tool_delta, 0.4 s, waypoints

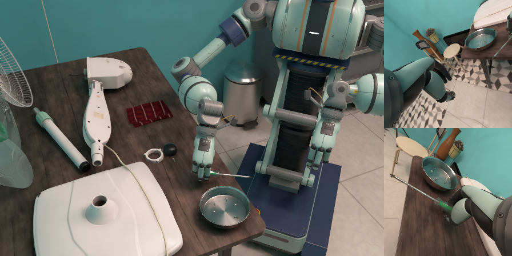R 34 957 910, -9 100 1, -17 0 -99, 0, tips 15 43 121, 23 55 124, 6 53 122, -10 41 58. L 365 860 878, 0 100 1, 37 0 93, 31, tips 15 -23 124, 24 -70 125, 7 -70 125, -10 -40 66. Camera 982, 0 64 77, 100 0 0

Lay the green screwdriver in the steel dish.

R498500478500500500502t499496502i501501501m500503502r500501500 L500500500500500500501t500500500i500500500m500500500r500500500
